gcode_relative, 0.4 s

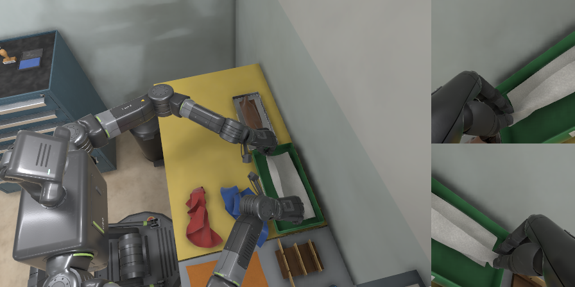R 683 -119 101, 14 0 -99, 99 -1 14, 0, tips 15 40 126, 21 53 126, 3 49 127, -12 47 122, -28 49 109. L 688 119 92, 15 0 -99, -99 1 -15, 0, tips 15 -40 125, 22 -52 126, 4 -51 125, -12 -47 121, -27 -48 110. Base. Camera 431 -357 1037, 7 51 -86, 97 -23 -6

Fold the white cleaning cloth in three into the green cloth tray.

T1 G91 G1 X-0.6 Y-0.1 Z-1.0 A0.0 B0.2 C-0.1 S0.0
T2 G91 G1 X-0.8 Y0.2 Z-0.7 A0.1 B0.2 C0.0 S0.0
